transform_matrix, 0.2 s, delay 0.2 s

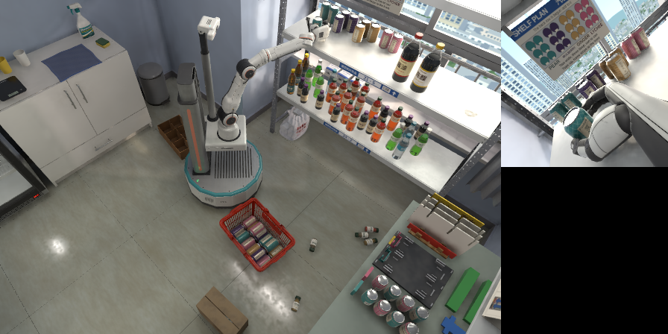R 683 474 1150, -4 96 -26, 100 4 -1, 59, tips 21 25 177, 33 105 178, 9 106 178, -14 58 82, -31 59 74. Base. Camera 153 -1565 2333, 2 59 -81, 100 -3 1
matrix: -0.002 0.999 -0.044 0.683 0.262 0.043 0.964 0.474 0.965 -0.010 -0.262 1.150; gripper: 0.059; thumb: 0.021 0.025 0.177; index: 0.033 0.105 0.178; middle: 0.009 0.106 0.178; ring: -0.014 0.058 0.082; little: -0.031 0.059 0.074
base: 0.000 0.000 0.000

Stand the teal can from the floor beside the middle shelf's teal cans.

matrix: 0.004 1.000 -0.028 0.684 0.263 0.026 0.964 0.481 0.965 -0.011 -0.263 1.160; gripper: 0.045; thumb: 0.024 0.057 0.170; index: 0.032 0.088 0.174; middle: 0.009 0.090 0.174; ring: -0.014 0.062 0.079; little: -0.031 0.059 0.072
